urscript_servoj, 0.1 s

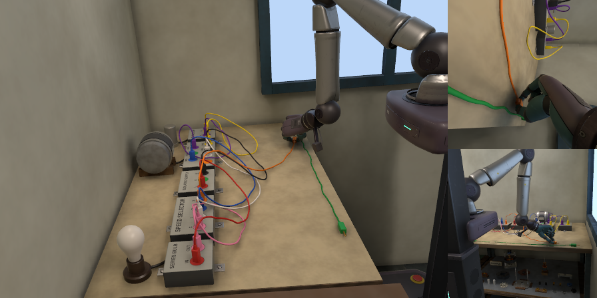R joints 46 62 6 122 18 -63 -65, 347 -351 14, -20 -70 -68, 96 -27 0, 1, tips 15 35 124, 16 57 125, 7 44 71, -10 40 63, -21 39 56. Torso joints 716. Base. Camera 600 985 580, 0 -92 -40, -100 3 -8
servoj([0.8115, 1.0843, 0.0976, 2.1363, 0.3153, -1.0936, -1.1308])
rq_move(252)
set_thumb([0.015, 0.035, 0.124])
set_index([0.016, 0.057, 0.125])
set_middle([0.007, 0.044, 0.071])
set_ring([-0.010, 0.040, 0.063])
set_little([-0.021, 0.039, 0.056])
set_torso([0.716])
set_base([0.000, 0.000, 0.0000])

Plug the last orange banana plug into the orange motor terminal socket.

servoj([0.8181, 1.0293, 0.1096, 2.1600, 0.3221, -1.0609, -1.1208])
rq_move(254)
set_thumb([0.018, 0.062, 0.112])
set_index([0.021, 0.031, 0.112])
set_middle([0.007, 0.044, 0.069])
set_ring([-0.010, 0.040, 0.060])
set_little([-0.021, 0.039, 0.054])
set_base([0.000, 0.000, -0.0001])
